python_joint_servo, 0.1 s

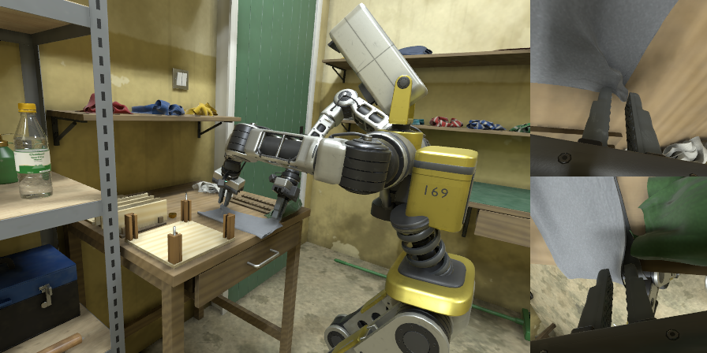R joints 121 18 -145 111 -29 17 32, 393 -24 830, -1 50 -87, 1 -87 -50, 14. L joints 94 1 -114 51 -83 54 151, 627 -7 832, 35 -14 -93, 93 20 32, 16. Torso joints 333. Base. Camera -130 791 1182, 57 -79 -22, -80 -59 6
right.servo_j([2.112, 0.317, -2.533, 1.935, -0.509, 0.305, 0.561])
right.gripper.move(0.014)
left.servo_j([1.633, 0.021, -1.989, 0.886, -1.444, 0.948, 2.641])
left.gripper.move(0.016)
torso.move(0.333)
base.move(0.000, 0.000, 0.000)

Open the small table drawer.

right.servo_j([2.129, 0.336, -2.536, 1.949, -0.510, 0.318, 0.557])
left.servo_j([1.652, 0.020, -1.979, 0.887, -1.434, 0.968, 2.637])
